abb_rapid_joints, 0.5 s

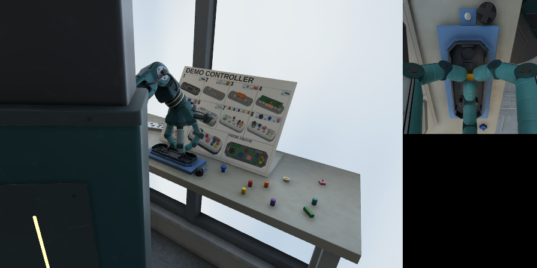R joints 35 -16 127 -27 -77 -149, 249 -196 42, -6 -8 -100, -34 94 -5, 11, tips 0 -13 136, 12 7 136, -12 7 136. Torso joints 660. Base. Camera -400 -141 376, 91 -15 -38, -14 -99 6
MoveAbsJ [35.1,-16.2,127.4,-26.9,-77.1,-148.8], vmax, fine, tool0;
g_MoveTo 10.8;
Set_thumb [0.0,-13.4,135.9];
Set_index [12.0,7.0,136.3];
Set_middle [-11.9,6.9,136.0];
Set_torso [659.7];
Set_base [0.0,0.0,0.0];

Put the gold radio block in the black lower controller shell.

MoveAbsJ [35.0,-16.2,126.1,-27.4,-75.9,-148.2], vmax, fine, tool0;
g_MoveTo 0.0;
Set_thumb [0.0,-10.8,133.9];
Set_index [7.1,4.0,133.2];
Set_middle [-7.9,3.9,133.2];
